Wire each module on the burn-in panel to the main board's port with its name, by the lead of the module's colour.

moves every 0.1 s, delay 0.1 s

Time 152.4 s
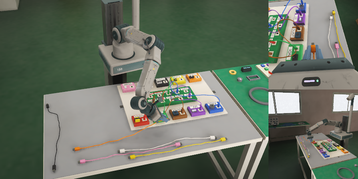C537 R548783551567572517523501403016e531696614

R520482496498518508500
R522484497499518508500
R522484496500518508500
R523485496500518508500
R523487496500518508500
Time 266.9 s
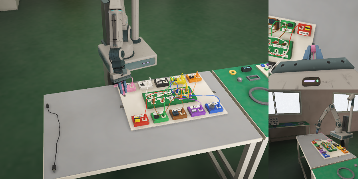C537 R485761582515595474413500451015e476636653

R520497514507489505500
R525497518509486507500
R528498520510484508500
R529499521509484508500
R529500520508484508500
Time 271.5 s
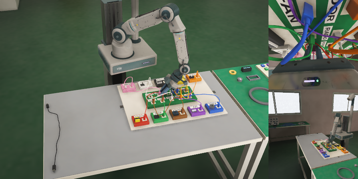C537 R543797623439578486524501403015e553671658

R499506500
R499500500
R499498500
hold
hold
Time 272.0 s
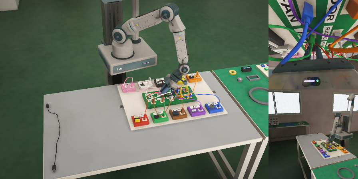C537 R543797623440579486524501403015e552670658

hold
R500500500500500500500
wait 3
R500500500500500500514
hold
hold
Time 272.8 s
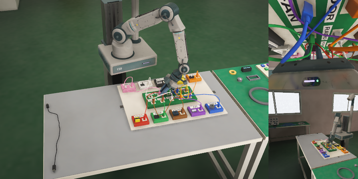C537 R543797623441579486524501403029e552670658

hold
R500499500
R505492501
R511481503500500501500
R514466504500499500500
R513454504500498498500
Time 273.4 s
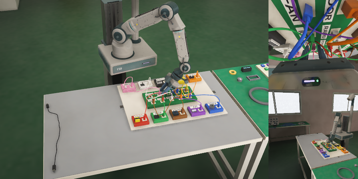C537 R546791624440579486524501403029e549665661

R497452500501494495500
R476459495503490491500
R459472487504487489500
R452484480505486489500
R450493477505486489500
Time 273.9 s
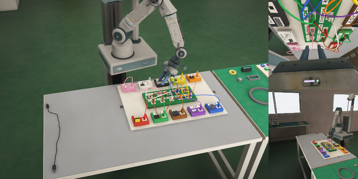C537 R537772621454587481539500408029e528644665

R449497477506486489500e452480489
R448498479506486489500e451484487
R448499479507486490500
R448499480507486490500
R448500481508486490500
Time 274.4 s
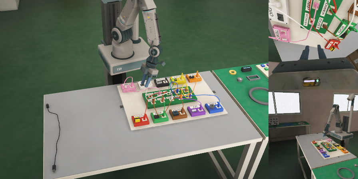C537 R511770610477596483561500421029e503636658

R447499482509486491500e454497485
R446499482509486492500e457501485
R446499483509486492500e458503485
R445500485510486492500e455507483
R445500485510485492500
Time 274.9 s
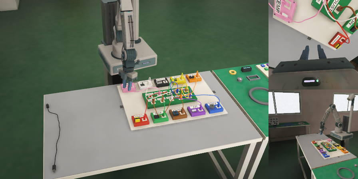C537 R484770601495600495578500437029e480637650

R445500486510485493500
R444500487511485494500
R444500488512486494500
R444500488512486495500
R443500489512485496500
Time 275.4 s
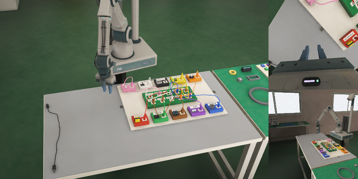C537 R455770594507599515591500459029e459646641

R443499491512485496500
R442499492512486497500
R441500493512486498500
R441500493513485498500
R441500494514485499500
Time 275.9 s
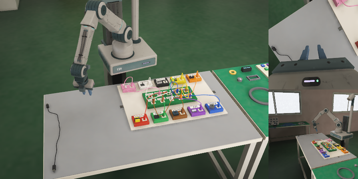C537 R425770590506593537599500484029e444661630

R440500495514485500500
R441502497513485501500e478541482
R440504498513485501500
R440508501513485502500
R442513502513485503500
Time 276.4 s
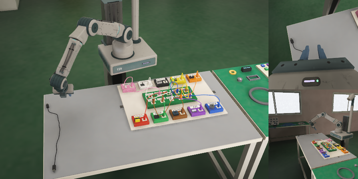C537 R394771588494581559599499511029e433683621

R445520505513484504500
R449528508513484504500
R458535511512486504500
R469539511510489504500
R481534509506492504500
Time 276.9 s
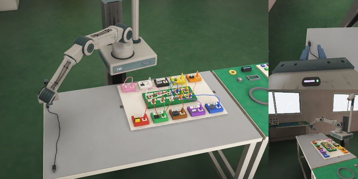C537 R370782591476566571594499534029e429704616

R491526507
R497514504
R499506502
hold
hold
